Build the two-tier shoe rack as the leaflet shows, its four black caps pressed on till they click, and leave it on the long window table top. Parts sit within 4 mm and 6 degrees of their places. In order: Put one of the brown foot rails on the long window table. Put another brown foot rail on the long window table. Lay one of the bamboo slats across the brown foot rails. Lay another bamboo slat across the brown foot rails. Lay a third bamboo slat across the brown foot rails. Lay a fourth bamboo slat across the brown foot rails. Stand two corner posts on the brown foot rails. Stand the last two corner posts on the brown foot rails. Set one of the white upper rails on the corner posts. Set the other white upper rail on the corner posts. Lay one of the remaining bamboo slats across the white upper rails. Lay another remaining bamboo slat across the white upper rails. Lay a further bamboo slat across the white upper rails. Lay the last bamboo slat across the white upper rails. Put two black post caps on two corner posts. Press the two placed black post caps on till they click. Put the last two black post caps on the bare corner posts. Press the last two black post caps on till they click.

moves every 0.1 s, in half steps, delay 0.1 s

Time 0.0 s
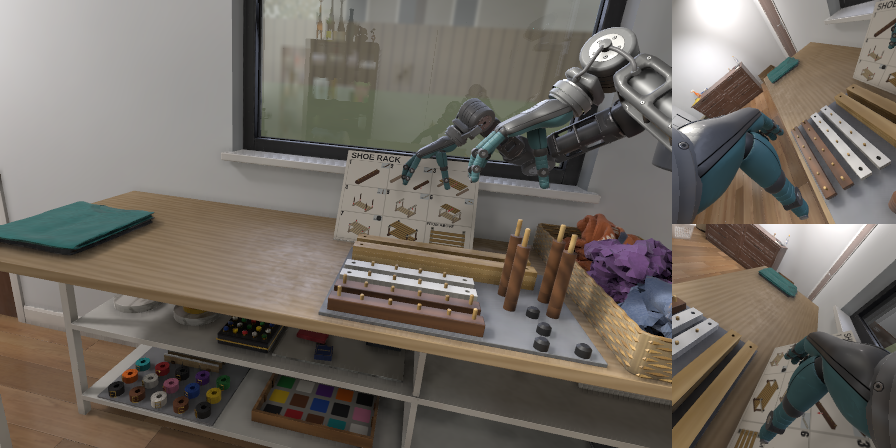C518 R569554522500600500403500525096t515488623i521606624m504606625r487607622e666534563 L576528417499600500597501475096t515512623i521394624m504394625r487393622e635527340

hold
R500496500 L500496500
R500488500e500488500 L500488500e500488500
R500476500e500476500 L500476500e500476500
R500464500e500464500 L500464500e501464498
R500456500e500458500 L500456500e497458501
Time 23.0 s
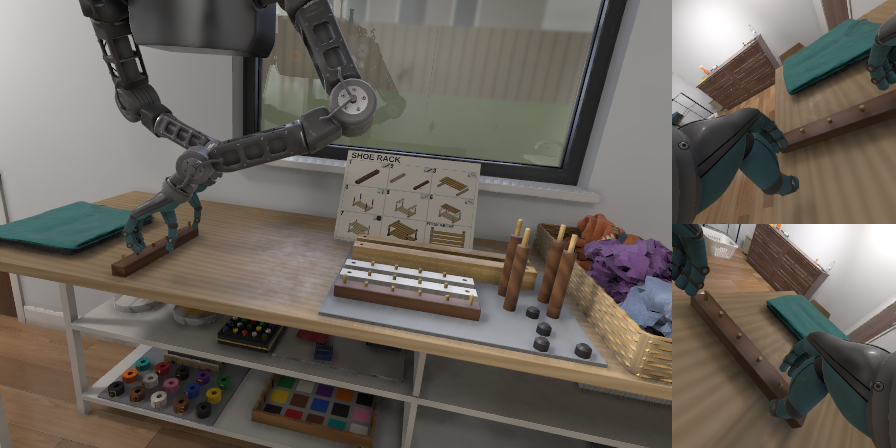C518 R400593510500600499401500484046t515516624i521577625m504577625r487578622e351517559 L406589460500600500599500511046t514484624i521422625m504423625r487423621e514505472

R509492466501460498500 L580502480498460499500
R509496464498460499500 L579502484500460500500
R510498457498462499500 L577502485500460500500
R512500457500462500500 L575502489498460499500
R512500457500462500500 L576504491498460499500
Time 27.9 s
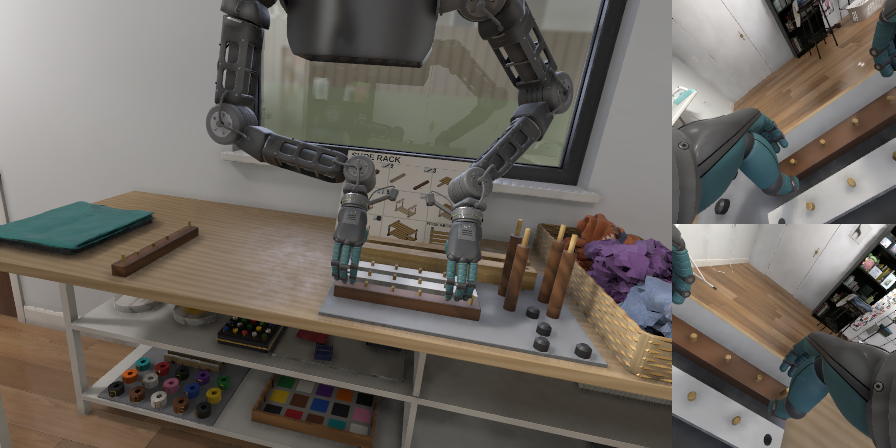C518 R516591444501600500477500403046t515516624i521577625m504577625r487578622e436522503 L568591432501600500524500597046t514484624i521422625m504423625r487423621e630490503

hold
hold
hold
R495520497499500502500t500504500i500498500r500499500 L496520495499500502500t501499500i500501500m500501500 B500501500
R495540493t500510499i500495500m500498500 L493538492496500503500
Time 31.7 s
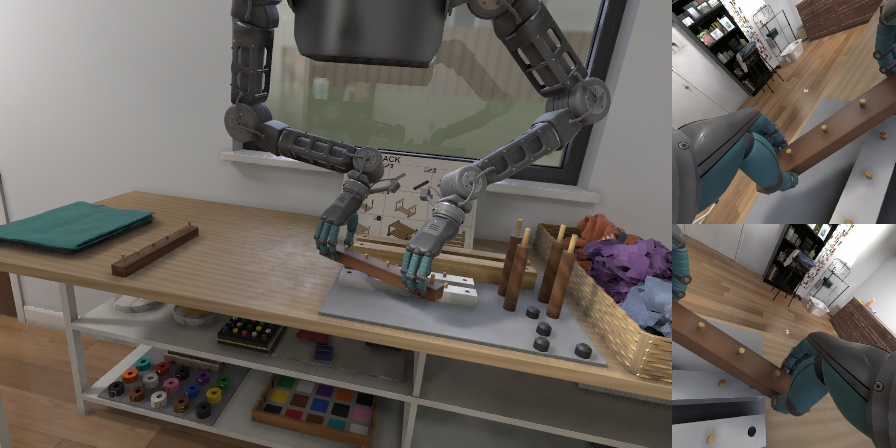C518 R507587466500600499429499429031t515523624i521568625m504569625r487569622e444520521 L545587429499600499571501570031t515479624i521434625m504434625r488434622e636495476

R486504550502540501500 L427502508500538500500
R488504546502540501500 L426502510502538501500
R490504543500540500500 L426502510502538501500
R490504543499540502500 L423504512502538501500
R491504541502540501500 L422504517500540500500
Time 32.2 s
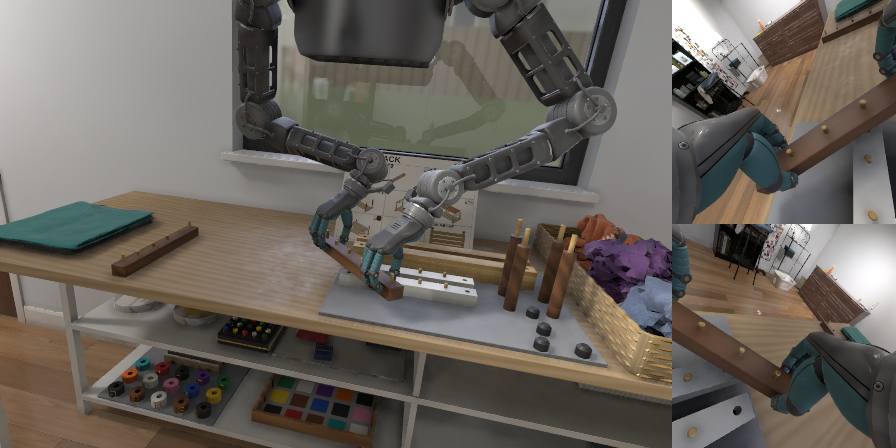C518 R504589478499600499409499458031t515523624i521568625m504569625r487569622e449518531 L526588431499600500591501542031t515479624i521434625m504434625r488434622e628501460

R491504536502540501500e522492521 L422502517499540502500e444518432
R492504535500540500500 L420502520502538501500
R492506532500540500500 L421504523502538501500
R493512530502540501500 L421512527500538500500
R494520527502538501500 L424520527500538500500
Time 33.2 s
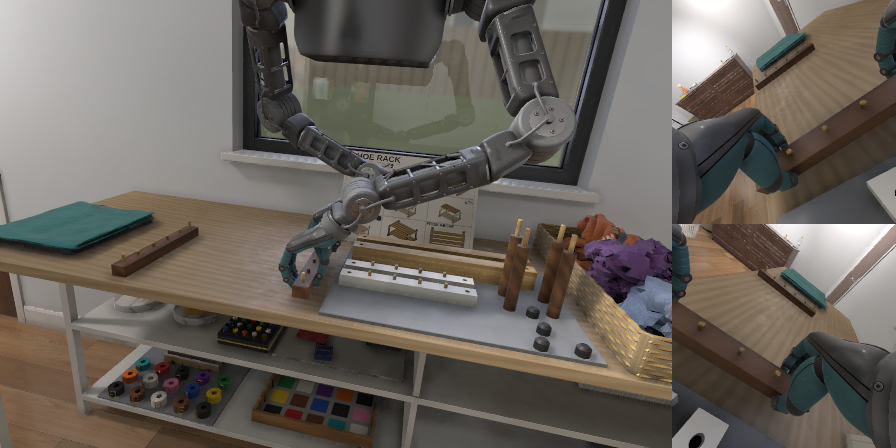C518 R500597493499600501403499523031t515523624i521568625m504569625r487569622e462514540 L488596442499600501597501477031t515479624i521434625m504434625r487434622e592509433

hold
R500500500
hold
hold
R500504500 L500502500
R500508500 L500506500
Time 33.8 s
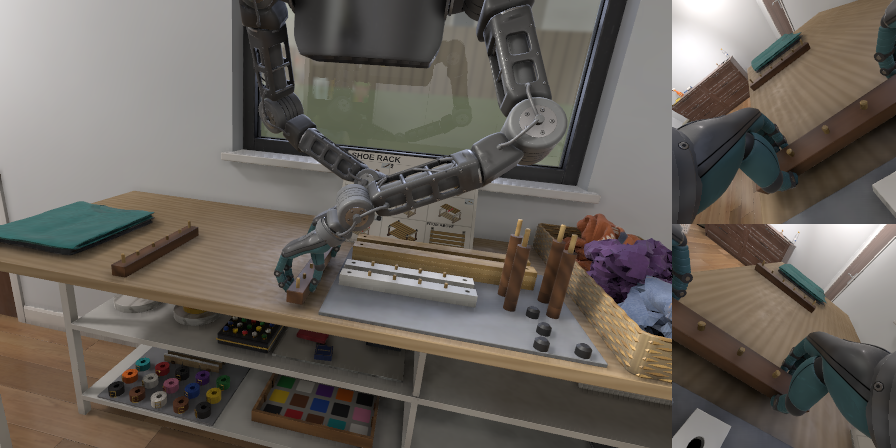C518 R500600494499600501403499525031t515523624i521568625m504569625r487569622e463514539 L487599443499600501597501475031t515479624i521434625m504434625r487434622e589510432

R500510500 L500510500
R499508502 L500510500
R500508500e498504492 L500508500
R500506500 L500506500
R500506500 L498506499
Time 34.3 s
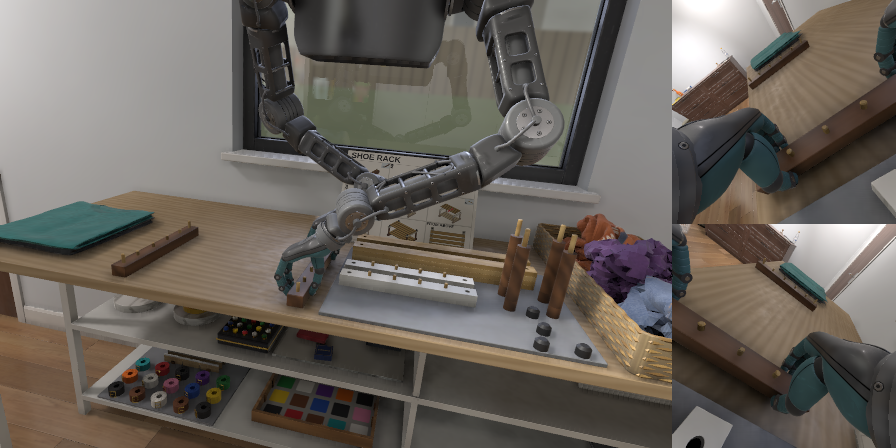C518 R500602494499600501403499525031t515523624i521568625m504569625r487569622e463514538 L487601443499600501597501475031t515479624i521434625m504434625r487434622e588510433

R500506500 L499506502
R500504500 L500504500
hold
hold
hold
R500500500
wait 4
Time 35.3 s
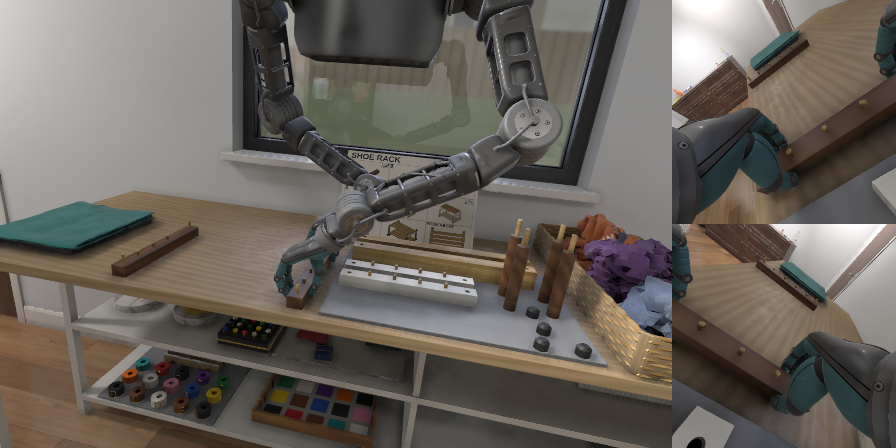C518 R499603494499600501403499525032t515522624i521569625m504569625r487569622e463515538 L486602443499600501597501475032t515480625i521433626m504433625r487434622e588510433

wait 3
Rt501515497i500492498m500496499r501497499 Lt501484497i500508498m500504499r500503499
Rt500504500i500498500m500499500r500499500 Lt500495500i500502500m500501500r500501500
Rt500499500i500501500m500501500r500501500 Lt500501500i500499500m500499500r500499500
Rt500497500i500503500m500504500r500504500 Lt500503500i500497500m500496500r500496500
Rt500495500i500506500m500506500r500507500 Lt500505500i500493500m500493500r500493500
Rt500494500i500508500m500507500r500508500 Lt500506499i500489499m500491500r500489500
Rt500497500i500505500m500504500r500505500 Lt500502500i500492500r500492500
Lt500499500i500497500
R500494500 L499494502
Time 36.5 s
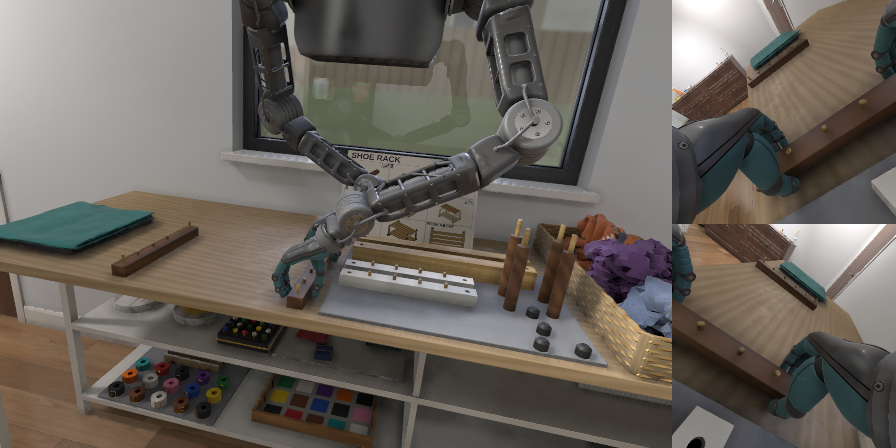C518 R500603494499600501403499525046t515516625i521577625m504577625r487578622e463515538 L487603443499600501597501475048t515486624i521423625m504424625r487423622e588510433

R502472501 L500470500
R504452505500494500500 L509448500500496500500t500499500
R517444511500482500500 L536438501500486500500
R527450517500470500500e492488523 L567446507501476498500
R535462519500462500500e501488523 L591466509501466498500
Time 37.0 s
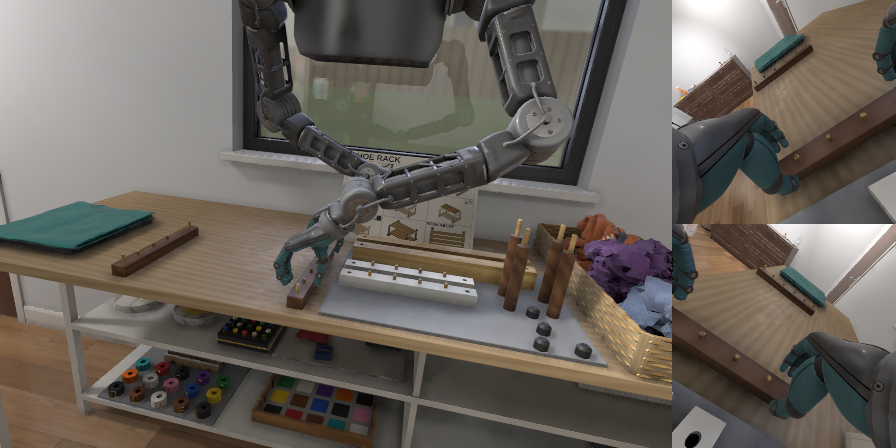C518 R501595494499600501402499520046t515516625i521577625m504577625r487578622e461513541 L489594443499600501598501479046t515484625i521423626m504423625r487422622e595509434

R533474516500460500500e499492515 L602484510500462500500
R532482513500460500500 L607494513498460499500
R531486510498462499500 L607494513498460499500
R533492507498462499500 L605496517498460499500
R532494504501460498500 L606496519500460500500
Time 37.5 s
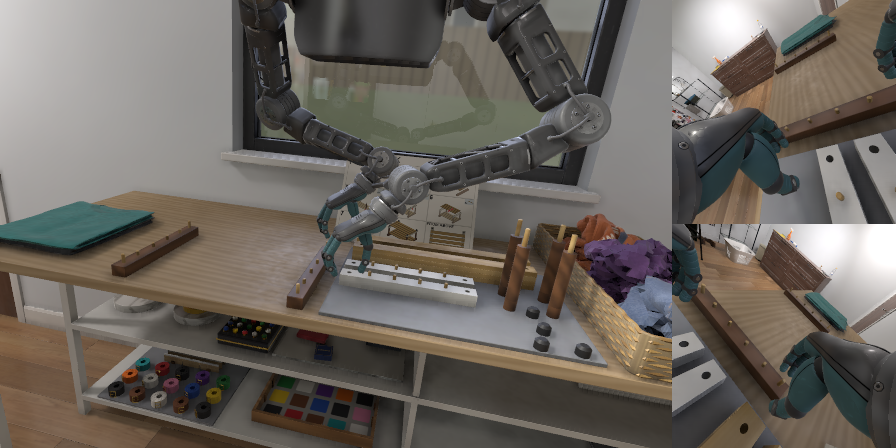C518 R509588498499600500401499486046t515516625i521577625m504577625r487578622e460512544 L514588446499600501599500512046t515484625i521423626m504423625r487422622e621504452

R533496502501460498500 L607496522501460498500
R534496500500462500500 L606496524499460497500
R535498499500462500500 L604496527499460497500
R536496497498462499500 L603494532498460499500
R535498494499460497500 L603494534498460499500
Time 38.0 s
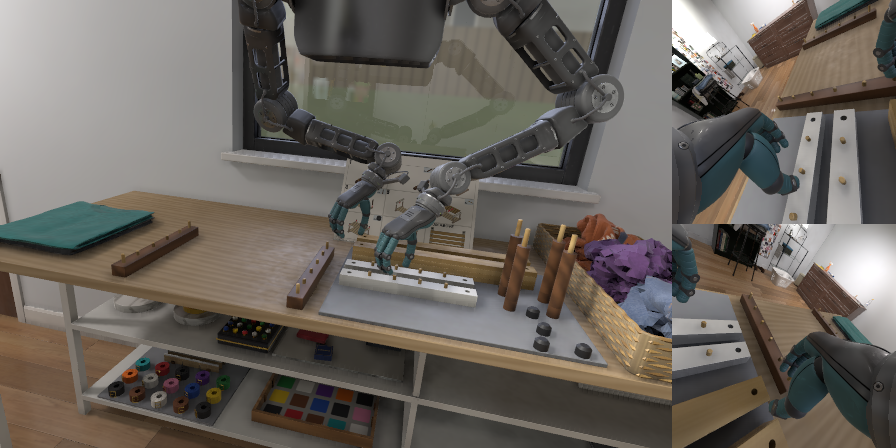C518 R518586499499600500412500453046t515516625i521577625m504577625r487578622e459513541 L542587451500600501589500545046t515484625i521423626m504423625r487422622e639491474

R537496491501460498500e493512476 L601496537498458499500
R538496489500460500500 L598496538499458497500e514436599
R539496487498462499500 L597496540499460497500e508436589
R536498488498466499500 L587496537501464498500e504442571
R535498487501470498500 L578498536501468498500e513452518
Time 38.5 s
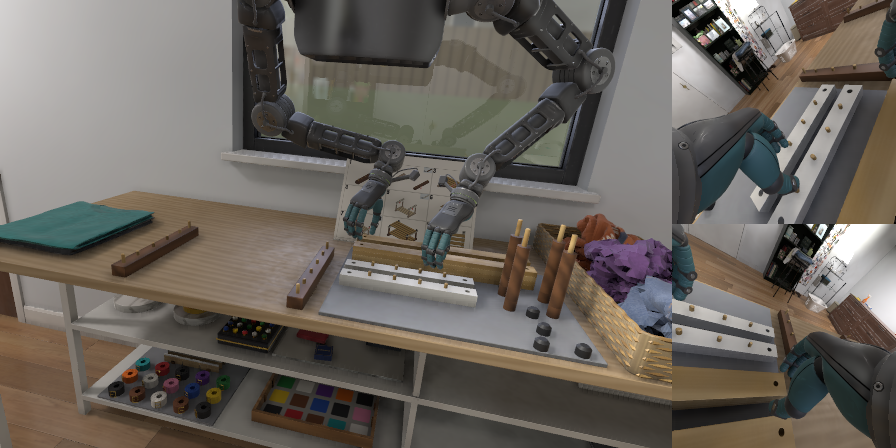C518 R528586496500600499434500425046t515516625i521577625m504577625r487578622e458516536 L567585460501600500568500574046t515484625i521423626m504423625r487422622e646474498

R536496484501470498500 L576498537499468497500e529458456
R543496480501466498500 L582496538499464497500e533464423
R547496480498464499500 L586494543498460499500e526470428
R547496480498464499500 L585494545498460499500e516476445
R542498482500468500500 L571494541498466499500e511482463
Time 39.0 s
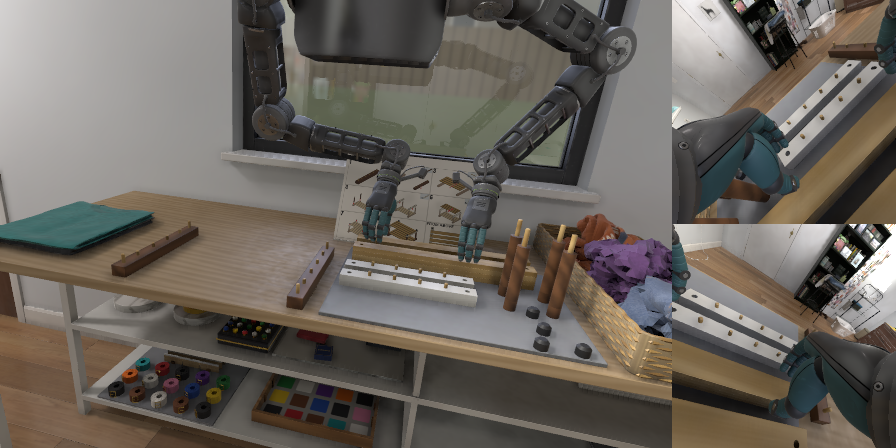C518 R538585492501600499458500409046t515516625i521577625m504577625r487578622e459518530 L588584470501600500542499591046t515484625i521423626m504423625r487422622e651463490

R531498485501476498500 L553496532501476498500e505492475
R518498492501486498500 L533498518501484498500e502498483
L514500508
R503500499500498500500
hold
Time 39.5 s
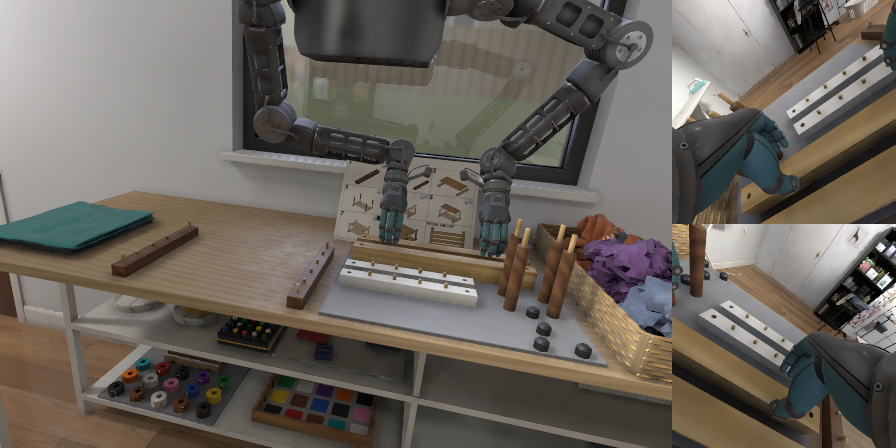C518 R545584489501600500475500403046t515516625i521577625m504577625r487578622e461519526 L600583477502600500524500597046t515484625i521423626m504423625r487422622e653461483

hold
R501522498497500501500i500501500m500501500 L499522497499500502500i500499500m500499500e494518506
R499540497 L499544493497500505500e490534510
R499546497498498504500 L499550493e488540505
R501538498 L497542496e490532501
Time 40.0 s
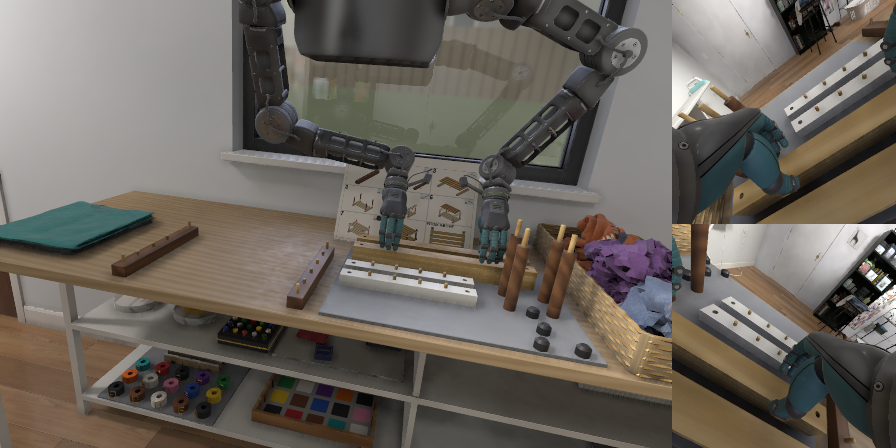C518 R545589489501600499476499403047t515516624i521578625m504578625r487578622e462519525 L599589476500600499524501597047t515484625i521422626m504422625r487422622e652464485

R500524500500500500500 L501524498
L500510500
L500502500502502501500
L500500500
hold
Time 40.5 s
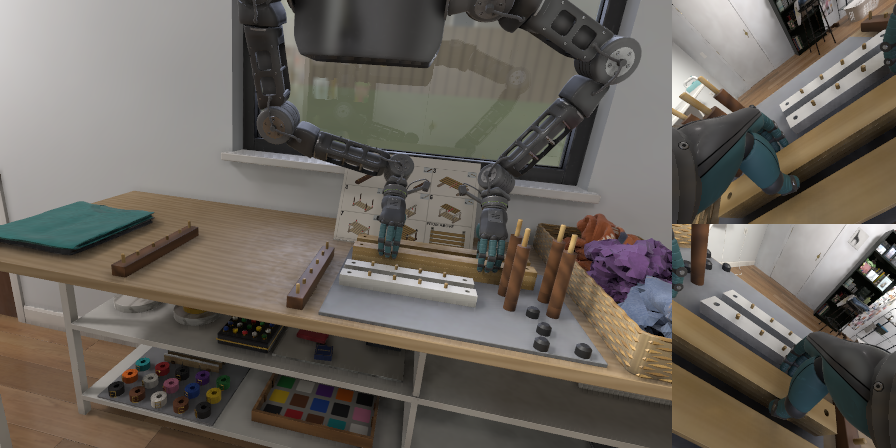C518 R545593489500600498476498403047t515516625i521578625m504578625r487578622e463520524 L599593476499600499524501597047t515484625i521422626m504422625r487422622e650469485

hold
hold
Rt500505500i500495500m500495500r500494499 Lt500495500i500505500m500505500r501506500
hold
Rt500505500i500495500m500495500r500494500 Lt500495500i500505500m500505500r500506500
Rt500505500i500495500m500495500r500495500 Lt500495500i500506500m500505500r500506500
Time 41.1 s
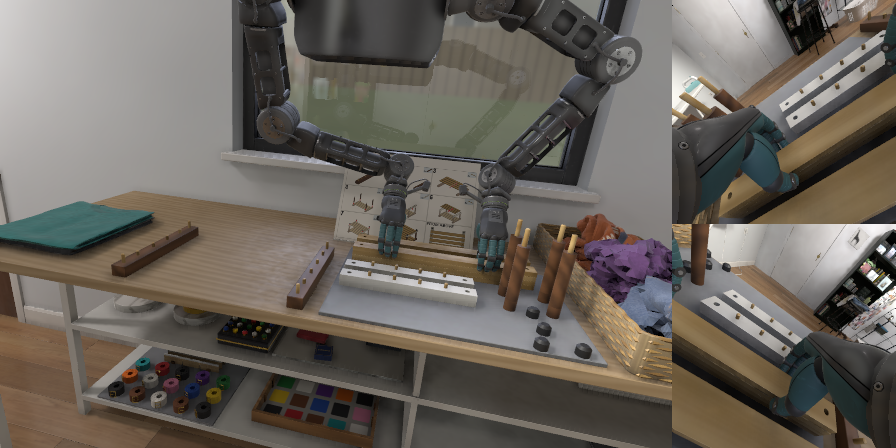C518 R545593489500600498476499403039t515520625i521573625m504574625r487573621e463520524 L599593476499600499524501597039t515480625i521426626m504426625r488427622e651468485

Rt500499500i500495500m500495500r501500500 Lt500501500i500506500m500505500r500501500
Rt501505499i500498499m500499499r500499500 Lt500495499i500502499m500501500r500502499
Rt501514497i500495499m500498499r500498500 Lt501485497i499505498m500501499r500503499
Rt502523495i500492498m500497499r500497499 Lt502477494i499509497m500503498
Rt502523494i500489497m501495498r500496499 Lt502477494i499511497m500505498
Ri499488497m501493498 Li500512497m500506498r500504499
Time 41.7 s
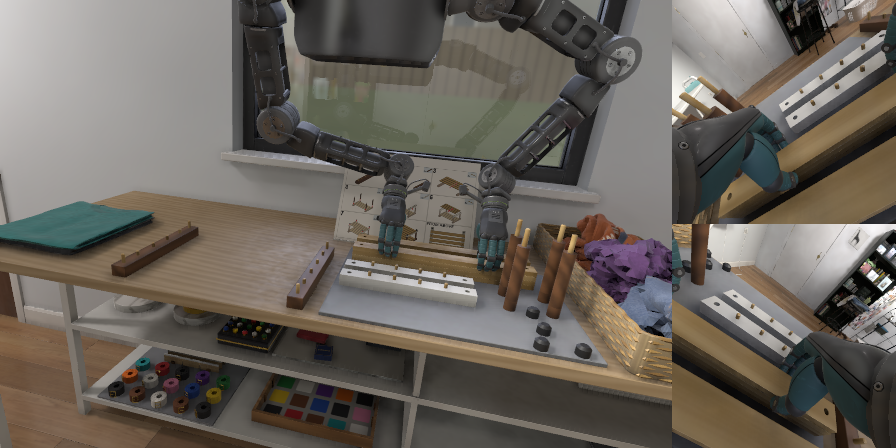C518 R545593489500600498476499403035t515522624i521571625m504572625r487572622e463520524 L599593476499600499525501597035t515478624i521429625m504428625r487429622e651468485

hold
Rm500493498
R495490502 L493490501t501478495
R481472506 L481472506e504492484
R455466512 L455466512e502502480
R424474518 L424472518e491524500
R400486525 L400486525e481542531
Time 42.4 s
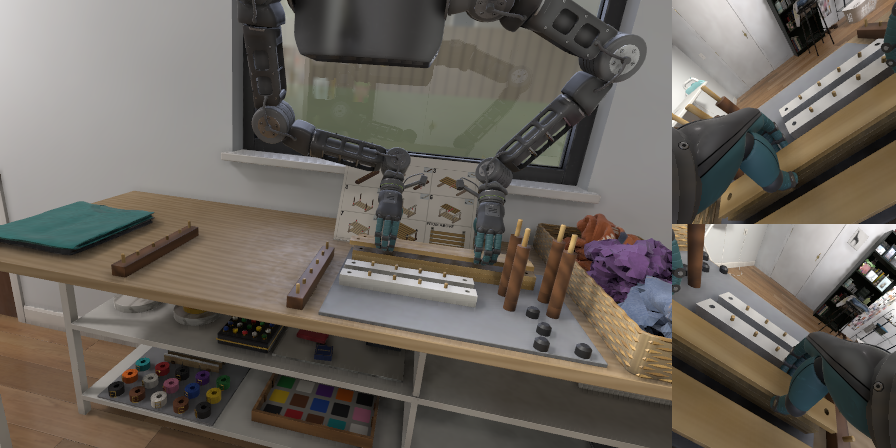C518 R541589490501600498477499403035t515522624i521571625m504572625r487572622e458520526 L595589477499600499525501597035t515478624i521429625m504428625r487429622e651468482

R392494527 L391494529e471550553
R392498525 L392498527e463556559
R391500520 L391500520e457558558
R390500517 L388500516e450560554
R389500514 L388500516
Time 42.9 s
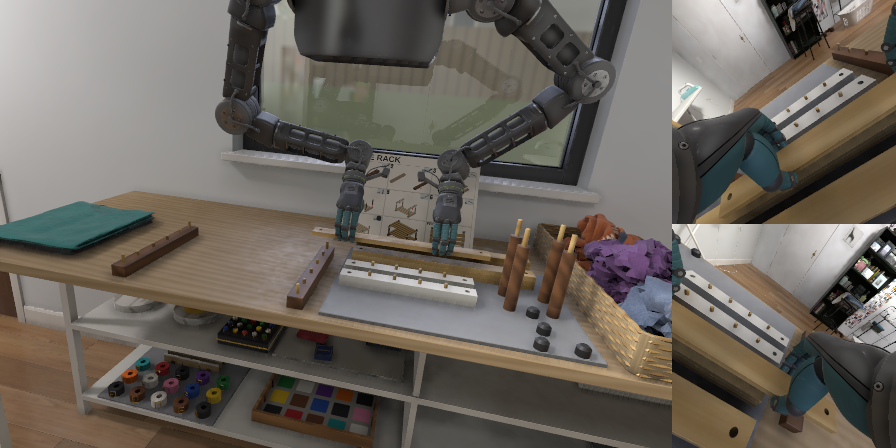C518 R514587496500600498477499403035t515522624i520571625m504572625r487572622e432515530 L569587483500600499524501597035t515478624i521429625m504428625r487429622e643480494

R392502514 L389500514
R390502513 L389500514
R389500514e413446493 L389500514
R389500514 L389500514
R390502513 L389500514
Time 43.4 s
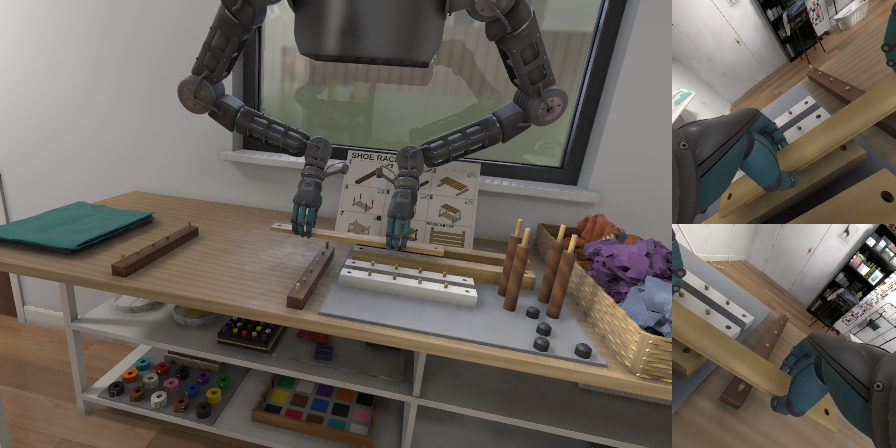C518 R486587500500600498477498403035t515522624i520571625m504572625r487572622e408503530 L541587487500600499524501597035t515478624i521429625m504428625r487429622e627495507

R392502514500500500500 L389500514e413546530
R391500515 L389500514e409542525
R390500513 L389500512499500502500e406536521
R389500514 L389500514e403530519
R389502514 L389500514e400526516
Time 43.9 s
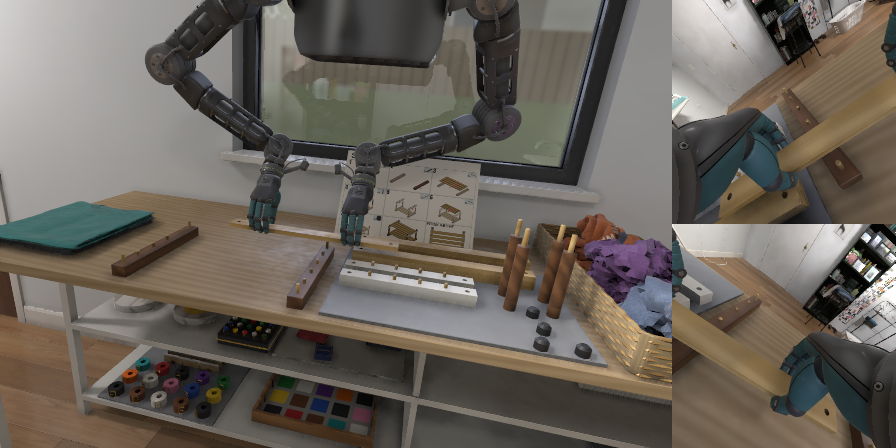C518 R458588503500600498477498403035t515522624i520571625m504572625r487572622e390486528 L512588490500600499524501597035t515478624i521429625m504428625r487429622e604506515

R391502515 L389500514e397522512
R392504514 L391502515
R395504513 L394504515
R399506513 L399506513e401518473
R419512510 L419512510e419524453
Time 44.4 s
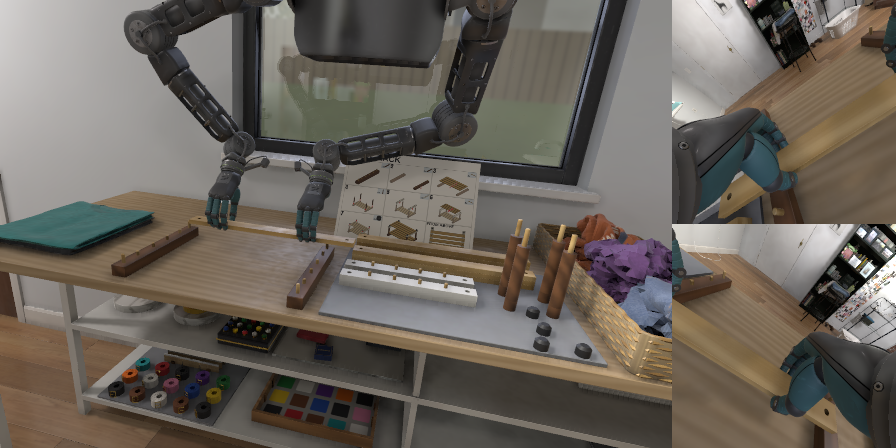C518 R430589507501600498477498403035t515522624i520571625m504572625r487572622e380469526 L484589494500600499524501597035t515478624i521429625m504428625r487429622e578511517

R450522504 L450520504e443522450
R478522502t501522494r501496499 L480522503e468514467
R495512502 Le488508484
L500504500
R500500500
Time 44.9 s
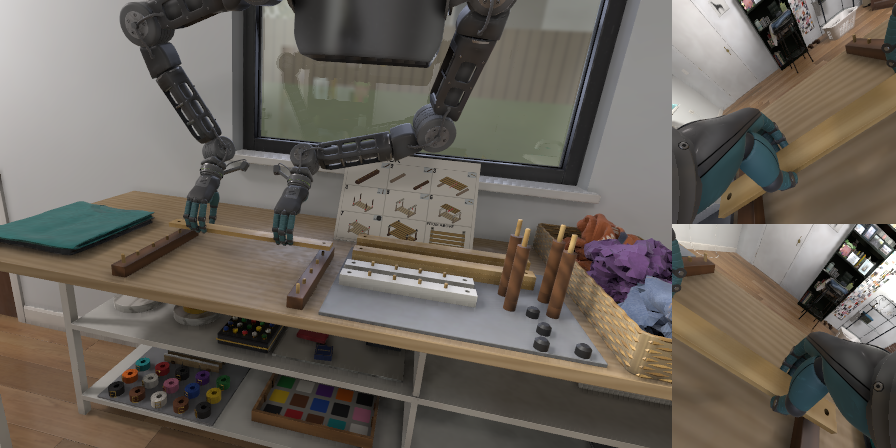C518 R417592508501600498477498403035t515522624i520571625m504572625r488571621e379466525 L472592495499600499524501597035t515478624i521429625m504428625r487429622e565515508

hold
R500502500 L500502500
R500504500 L500504500e496504491
R501506503 L500506500e495506484
R502506501 L500506500e495508484
R501506503 L502508501e497508485
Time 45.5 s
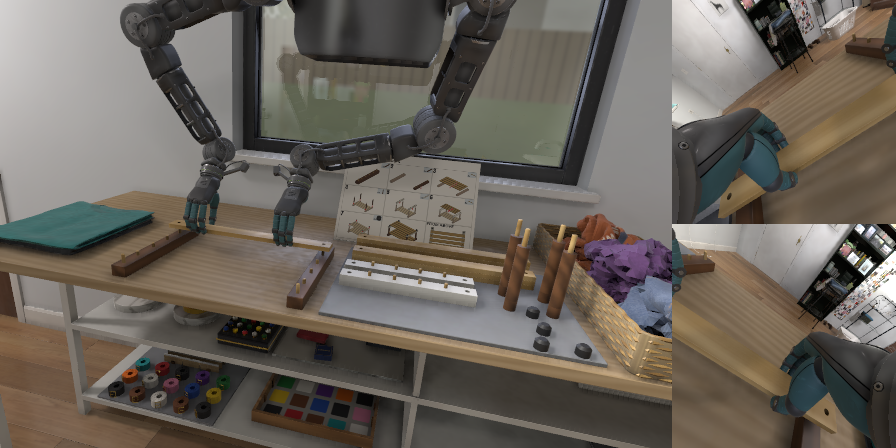C518 R417593508500600498477498403035t515522624i520571625m504572625r488572621e379467525 L472593495499600499524501597035t515478624i521429625m504428625r487429622e565516506

R500508500 L500508500e494506485
R500510500 L501510498e493506484
R500510500 L500510500e491506484
R500510500 L500510500e493506484
R500510500 L500508500e493504484
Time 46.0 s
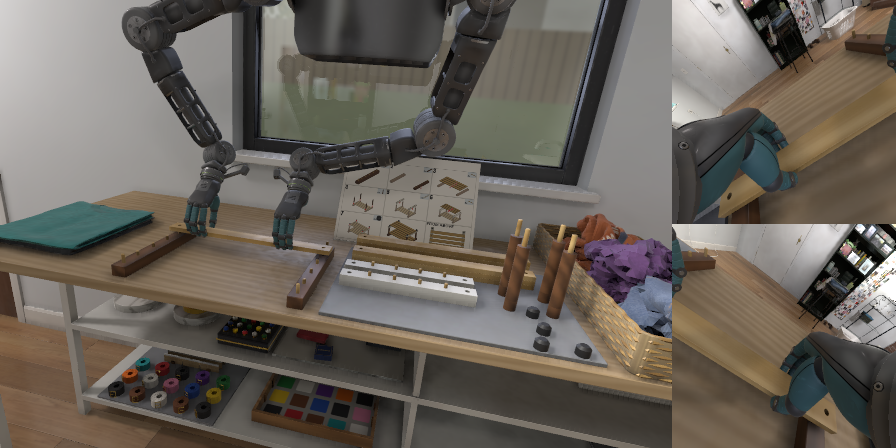C518 R418596508500600498477498403035t515522624i520571625m504572625r488571621e380469525 L472596495499600499524501597035t515478624i521429625m504428625r487429622e564517502

R500510500 L500510500e493504484
R500508500 L500510500501498498500e492504486
R500506500 L501508498e492504489
hold
hold
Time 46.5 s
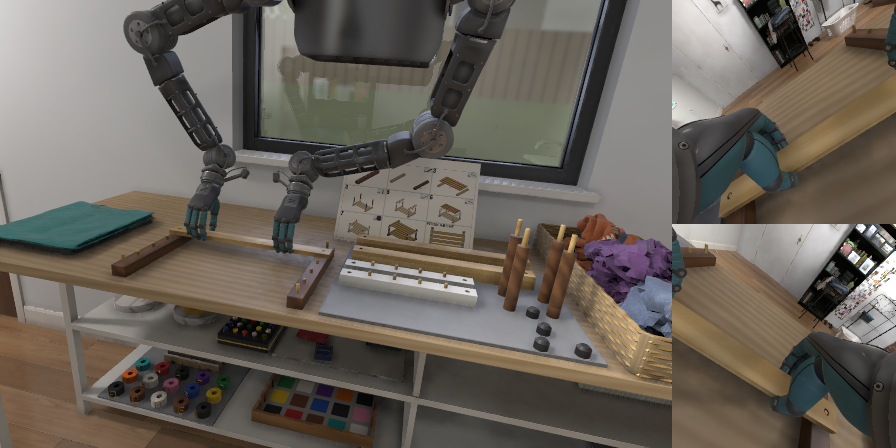C518 R418598508500600498477498403035t515522624i520571625m504572625r488571621e381471526 L472598495500600500523500597035t515479624i521429625m504428625r487429622e562519498

hold
R500502500t500511498i500494499m500497499r500498500 Lt501489498i500506499m500503500r500502499
Rt500499500i500499500m500499500r500499500 Lt499500500i500501500m500501500r500501500
Rt500498500i500502500m500502500r500502500 Lt500502500i500498500m500498500r500498500
Rt500497500i500504500m500504500r500504500 Lt500503500i500496500m500496500r500496500
hold
R500500500t500499500 Lm500499500
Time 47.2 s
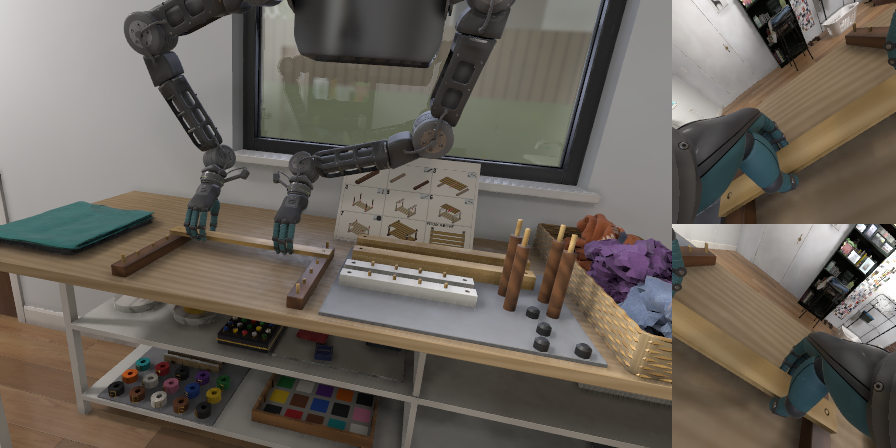C518 R418598508500600498477498403041t515518624i521574625m504574625r488574622e381471526 L473598495500600500523500597041t515482625i521426625m504425625r487426622e562519498

R504488500r500501500 L504488500r500498500
R516468500r500501500 L516468500m500499500
R543462501 L544458499500502500500m500499500
R576472499 L581466499
R605486496 L608480498
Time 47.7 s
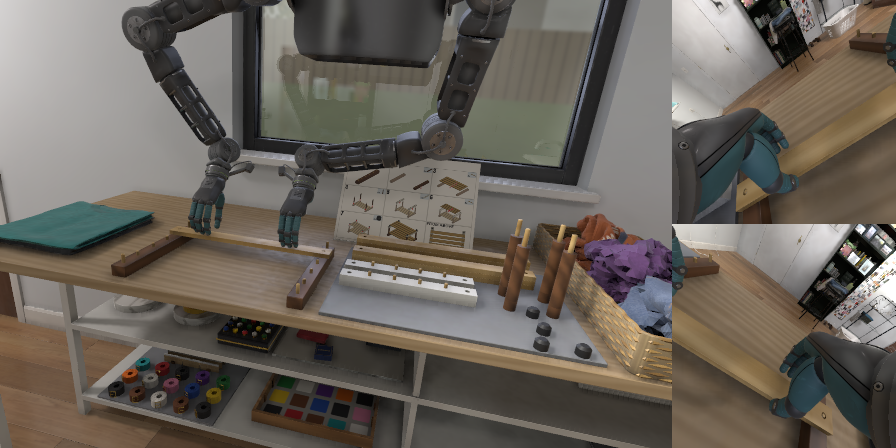C518 R423593508500600498477498403043t515518624i521575625m504576625r488576622e380469526 L478592495499600500524500597043t515483625i521425625m504424625r487423622e568519498

R614492496 L618486497498500499500e613496485
R611494497 L617488496e610490478
R612494495e537564507 L615490495e608482477
R612494495 L617494496e605472480
R612492495 L617496496e599466477
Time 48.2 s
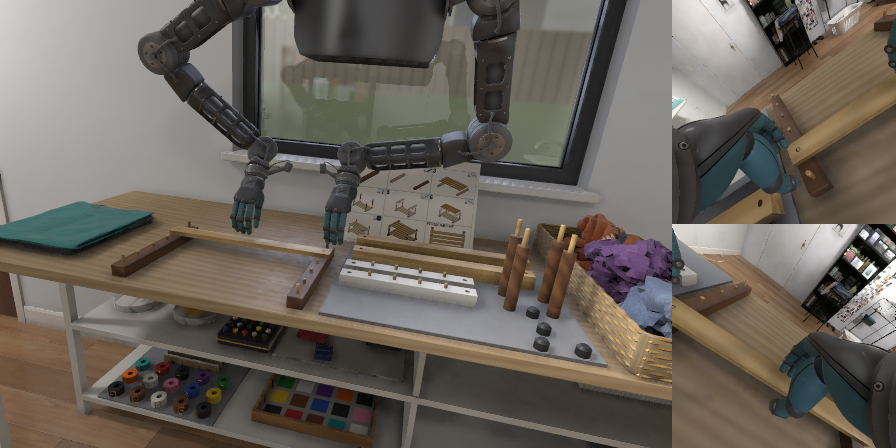C518 R454590507500600498477498403043t515518624i521575625m504576625r488576622e389485529 L510588494500600499524501597043t515483625i521425625m504424625r487423622e602516494

R611492497 L617496496e597460473
R613492498 L617496496e593456471
R613494498 L617496498e589450471
R611494497 L617496496e583446470
R611494497 L617496496e577440467
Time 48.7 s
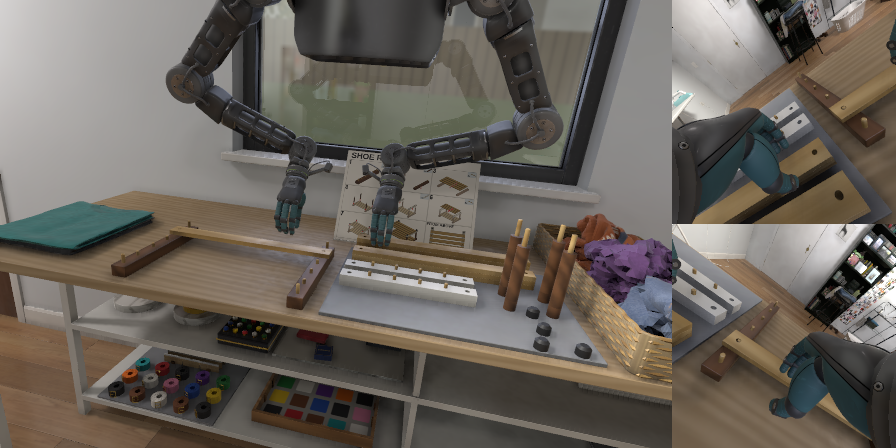C518 R480588507500600498477498403043t515518624i521575625m504576625r488576622e402498532 L537587493500600499524501597043t515483625i521425625m504424625r487423622e621507488

R611492497 L617496496e571438466
R611492497 L618496497
R611492497 L617496496
R611494497 L617494496
R612494495e601532499 L617494496
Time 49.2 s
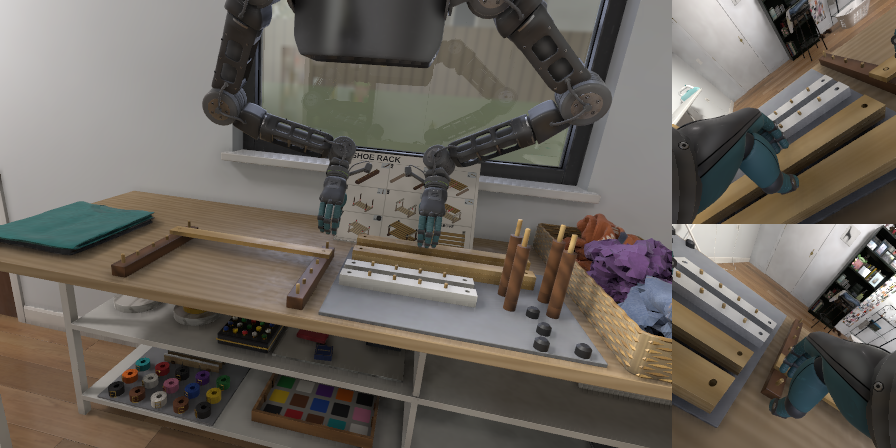C518 R509587506500600498477498403043t515518624i521575625m504576625r488576622e424511535 L567586492500600499524501597043t515483625i521425625m504424625r487423622e639491480

R612492495e603526495 L617494496
R612492495e605520496 L617496496
R607492500502500501500e604512498 L614496496
R601494499e599504495 L609496496
R586494497e584498493 L591496496
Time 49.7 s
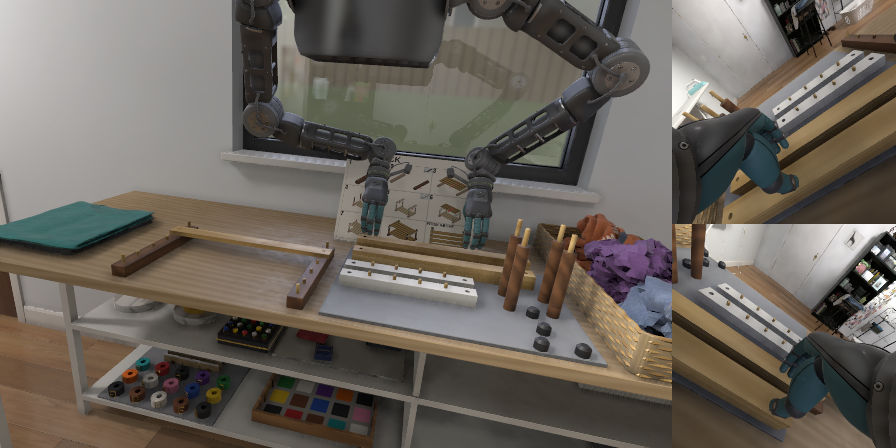C518 R537585506500600499476499403043t515518624i521575625m504576625r488576622e451517535 L597584491499600499524501597043t515483625i521425625m504424625r487423622e649474473

R564496496 L568498496
R537496500 L539498499
R515498501 L518500501
hold
hold
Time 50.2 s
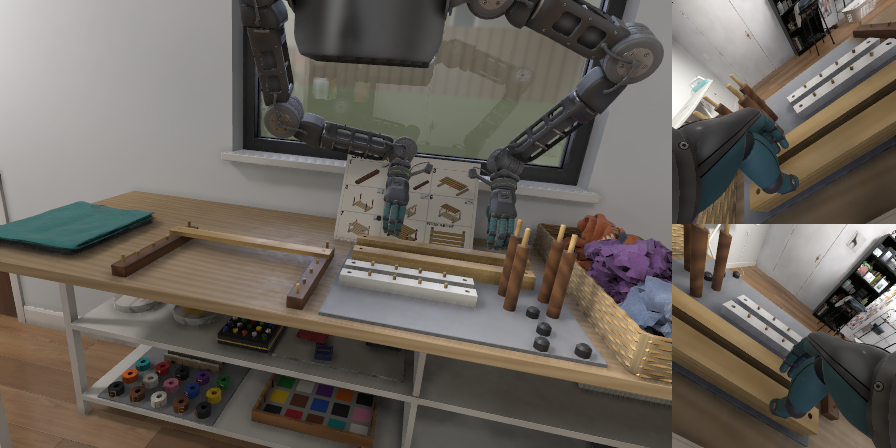C518 R549584506499600499476499403043t515518624i521575625m504576625r488576622e465516534 L610584491499600499524501597043t515483625i521425625m504424625r487423622e651468470

hold
R499522497501500498500t500498500i500502500m500502500r500502500 L496520498t500502500i500497500m500498500r500498500
R499542497499502497500 L495538497499500502500
R497548496 L495546497i500498500
R500540500 L500538500
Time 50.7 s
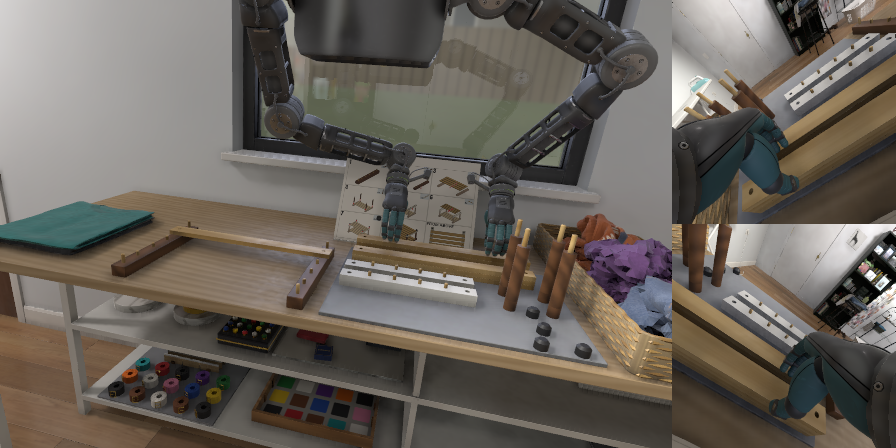C518 R549589505501600499476499403046t515516624i521577625m504577625r487578622e466516533 L609589490499600498525502597047t515484625i521422625m504422625r487422622e650470471

R501524498 L500524500
hold
R500500500
hold
Rt500506500i500495500m500495500r500495500 Lt500494500i500505500m500505500r500505500
hold
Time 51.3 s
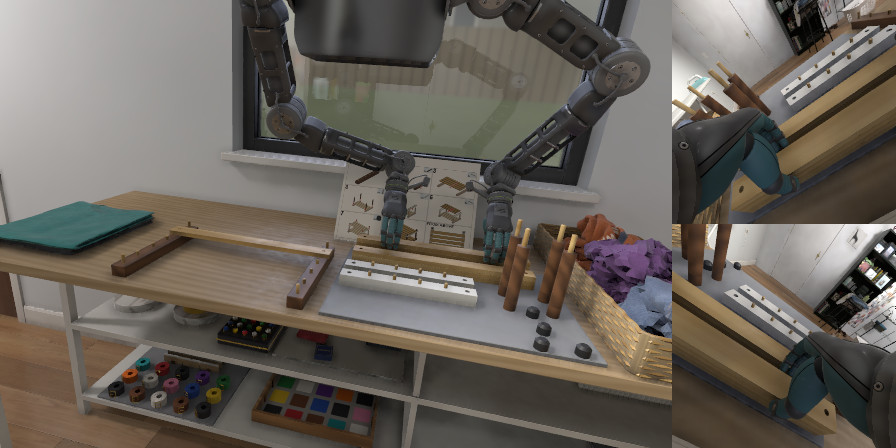C518 R549593505501600499476499403046t515516624i521577625m504578625r487578622e468516532 L609593491499600498524502597047t515484625i521422625m504422625r487422622e649474472

Ri500495500m500495500r500495500 Lt500494500m500505500r500505500
Rt500501500i500496500m500495500r500495500 Lt500495500i500504500m500505500r500505500
Rt500504500i500498500m500499500r500495500 Lt500500499i500504500m501500500r500505500
Rt501513498i500495499m500498499r500498500 Lt501496499i500501500m500501500r500502500
Rt502522495i500492498m500497499r500498499 Lt501486497i499504499m500502499
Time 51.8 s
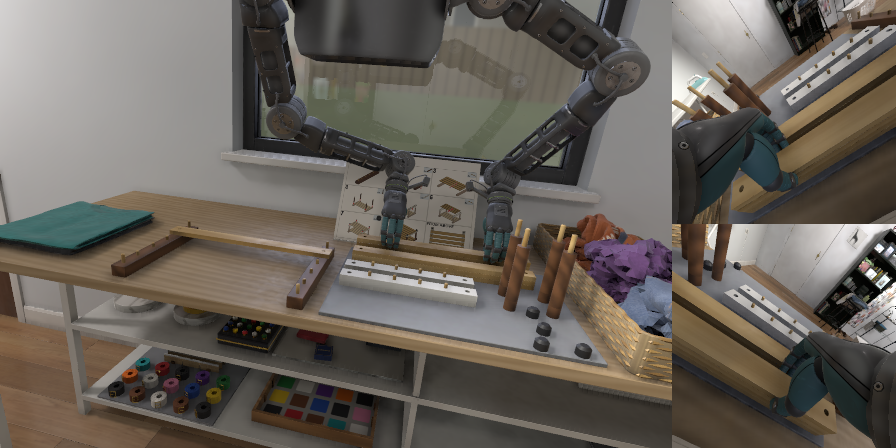C518 R549593505501600499476499403037t515519625i521572625m504572625r487571622e468516532 L609593491499600498525502597038t515481625i521428625m504428625r487429622e649474472

Rt502523494i500490497m500495498r500497499 Lt502477495i499508498m500505498r501502499
Rt502523494i500488497m500493498 Lt502477494i499510498m500506498r501503499
Li500511497m500507498
hold
Li500511498
R497498501 L498496499
R485484503 L485484503
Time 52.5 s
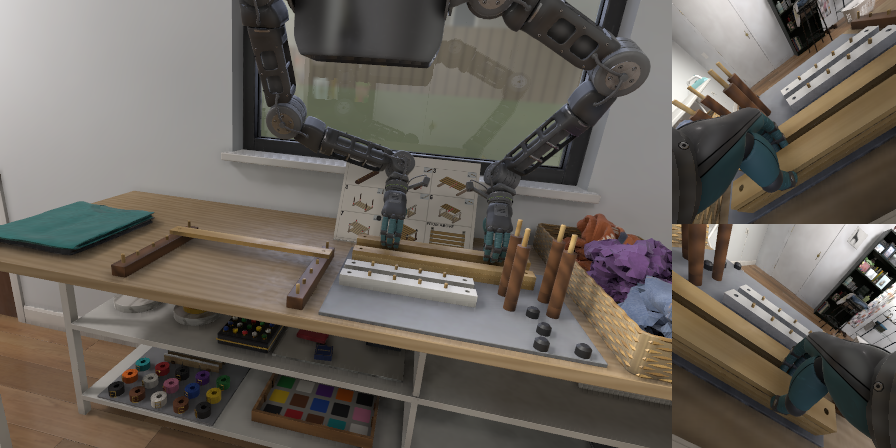C518 R549593505501600499476499403035t515522624i521571625m504572625r487572622e467516532 L609593491499600498525502597035t515478624i521428625m504428625r488428622e649474472

R464472508 L465472510
R431476517e423502515 L430476519
R404486525500500500500e401500514 L402488524
R385494521e389494512 L385496521
R383496513e388486509 L382496515
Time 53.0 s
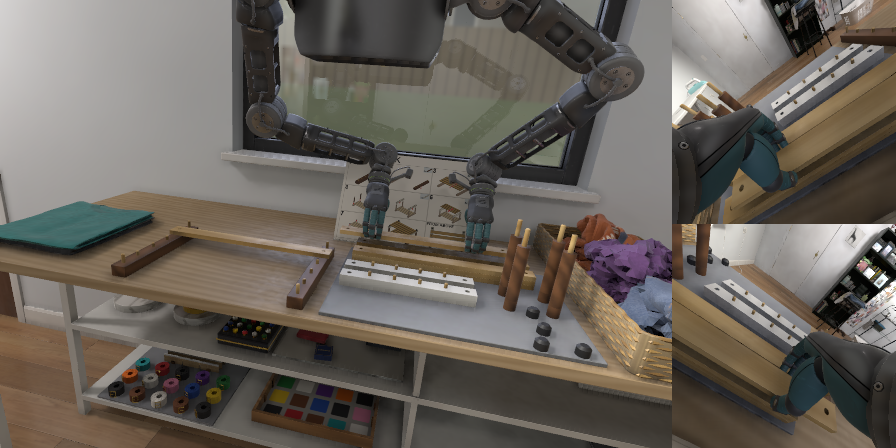C518 R533589509501600499476499403035t515522624i521571625m504572625r487572622e453517535 L593589494499600498525502597035t515478624i521428625m504428625r488428622e648476474

R384498503e392480502 L384496503e467556523
R386498496e394474498 L384496495500498500500e462558520
R385498489e396468493 L384498491
R384498486e398462490 L383498488
R385498485e403456485 L385498485
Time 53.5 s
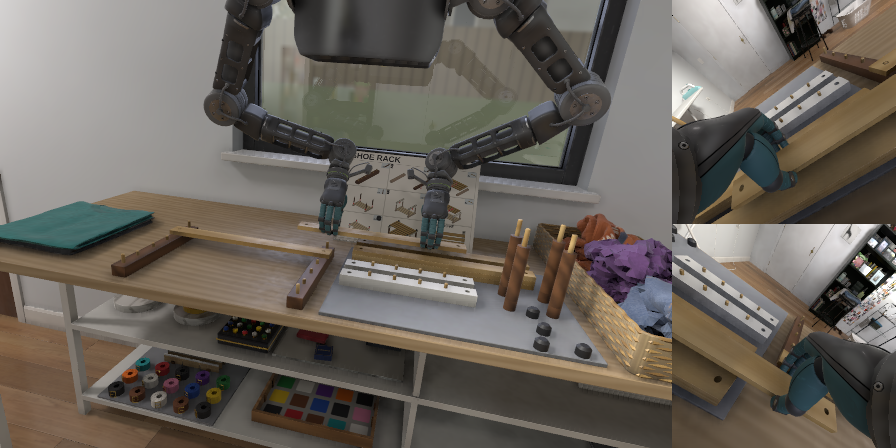C518 R504588508501600499476499403035t515522624i521571625m504572625r487572622e425511535 L564588494499600498524502597035t515478624i521428625m504428625r488428622e639491481

R386500483 L384500482
R386502483 L385502480
R384502482 L384502482
R384500482 L384500482e422554517
R387500481 L384500482e417552514
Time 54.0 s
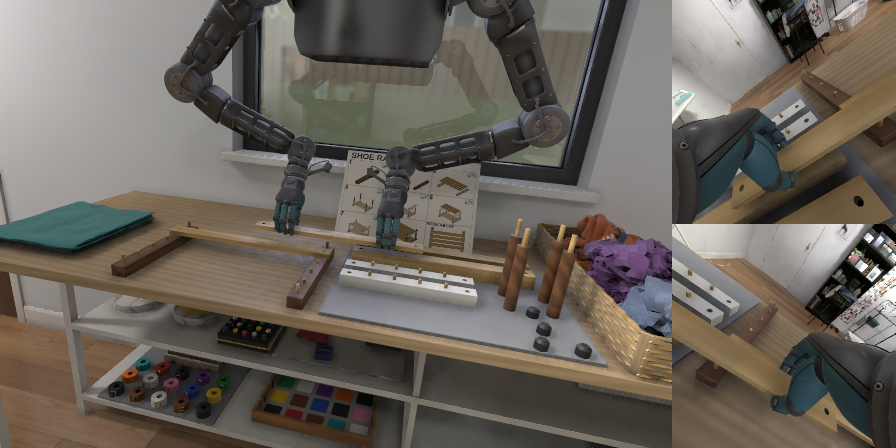C518 R474588504501600499476499403035t515522624i521571625m504572625r487572622e401498531 L534588489499600498524502597035t515478624i521428625m504428625r488428622e624505487

R385502480 L385500480e413548514
R386502483 L386500483e410542514
R386500483 L384500482e405536511
R387500481 L384500482e401532510
R385500480 L384500482e398526508
